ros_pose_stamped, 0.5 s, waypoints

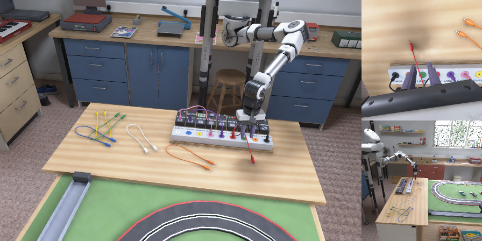R 763 97 120, 2 2 -100, 23 -97 -2, 28. Base. Camera 1771 -43 890, -80 -12 -58, -17 99 2
pose: {position: {x: 0.7625, y: 0.0975, z: 0.1200}, orientation: {x: -0.993, y: -0.117, z: -0.012, w: 0.011}}
gripper: {position: 0.0277}
base: {forward: 0.0000, left: 0.0000, turn_left: 0.000}

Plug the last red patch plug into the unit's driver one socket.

pose: {position: {x: 0.7839, y: 0.1348, z: 0.0546}, orientation: {x: -0.969, y: -0.180, z: -0.162, w: 0.036}}
